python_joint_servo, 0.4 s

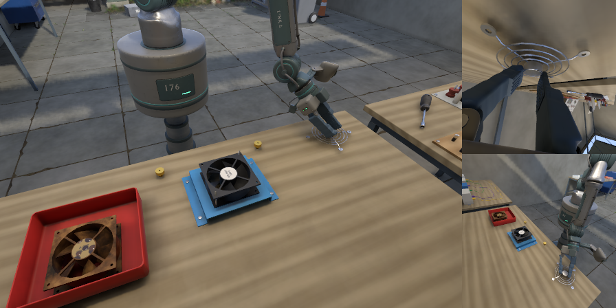R joints -35 56 107 -11 -32 15, 588 416 38, 55 50 -66, -57 81 14, 29. Torso joints 253. Camera 1027 -149 503, -67 30 -68, 40 92 1
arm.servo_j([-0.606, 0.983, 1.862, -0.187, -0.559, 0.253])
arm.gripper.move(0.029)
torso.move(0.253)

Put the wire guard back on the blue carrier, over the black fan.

arm.servo_j([-0.601, 0.854, 1.910, -0.224, -0.479, 0.290])
arm.gripper.move(0.021)
